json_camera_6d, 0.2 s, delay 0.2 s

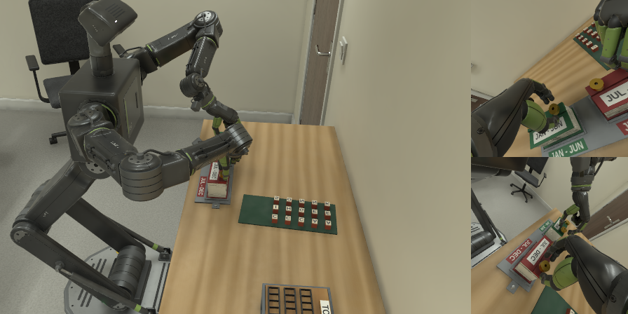R -34 43 1353, -5 79 61, -12 -61 78, 33, tips 15 22 124, 24 70 126, 6 70 125, -10 40 66, -21 39 59. L -27 -61 1511, 4 84 55, -100 2 4, 33, tips 15 -23 124, 23 -71 125, 7 -71 125, -10 -40 66, -22 -39 60. Base. Camera 880, 3 -83 -55
{"right": {"position": [-0.034, 0.043, 1.353], "rotation": [-0.991, 0.034, -0.129, -0.122, -0.611, 0.782], "gripper": 0.033, "thumb": [0.015, 0.022, 0.124], "index": [0.024, 0.070, 0.126], "middle": [0.006, 0.070, 0.125], "ring": [-0.010, 0.040, 0.066], "little": [-0.021, 0.039, 0.059]}, "left": {"position": [-0.027, -0.061, 1.511], "rotation": [-0.026, 0.546, -0.837, -0.999, 0.017, 0.042], "gripper": 0.033, "thumb": [0.015, -0.023, 0.124], "index": [0.023, -0.071, 0.125], "middle": [0.007, -0.071, 0.125], "ring": [-0.010, -0.040, 0.066], "little": [-0.022, -0.039, 0.060]}, "base": [0.000, 0.000, 0.000]}

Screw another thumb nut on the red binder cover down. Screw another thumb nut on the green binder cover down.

{"right": {"position": [-0.037, 0.044, 1.355], "rotation": [-0.546, 0.444, -0.710, -0.831, -0.390, 0.396], "gripper": 0.033, "thumb": [0.015, 0.022, 0.124], "index": [0.024, 0.070, 0.126], "middle": [0.006, 0.071, 0.124], "ring": [-0.010, 0.040, 0.066], "little": [-0.021, 0.039, 0.060]}, "left": {"position": [-0.027, -0.059, 1.511], "rotation": [0.748, 0.390, -0.536, -0.663, 0.458, -0.592], "gripper": 0.033, "thumb": [0.015, -0.023, 0.124], "index": [0.024, -0.071, 0.125], "middle": [0.007, -0.071, 0.125], "ring": [-0.010, -0.041, 0.066], "little": [-0.021, -0.039, 0.060]}, "base": [0.000, 0.000, 0.000]}
